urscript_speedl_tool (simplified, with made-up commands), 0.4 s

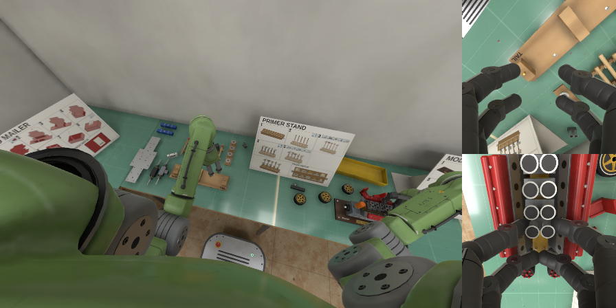R 654 709 162, 0 100 -1, 24 1 97, 19, tips 18 -16 147, 18 19 146, -18 5 143, -18 -6 143. L -90 656 337, 0 100 0, -50 0 86, 37, tips 18 26 146, 18 -27 147, -18 -27 147, -18 27 146. Base. Camera 848, 0 85 52, 100 0 0

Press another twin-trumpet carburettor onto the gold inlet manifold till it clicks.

right: speedl(in_tool([0.000, 0.000, 0.000, 0.00, 0.00, 0.00]), a=5)
right: rq_move(195)
right: set_thumb([0.000, -0.038, 0.008])
right: set_index([0.000, 0.047, 0.010])
right: set_middle([0.000, 0.038, 0.009])
right: set_ring([0.000, -0.037, 0.009])
left: speedl(in_tool([0.000, 0.000, 0.000, 0.00, 0.00, 0.00]), a=5)
left: rq_move(180)
left: set_thumb([0.000, 0.000, 0.000])
left: set_index([0.000, 0.000, 0.000])
left: set_middle([0.000, 0.000, 0.000])
left: set_ring([0.000, 0.000, 0.000])
set_base([0.000, 0.000, 0.000])
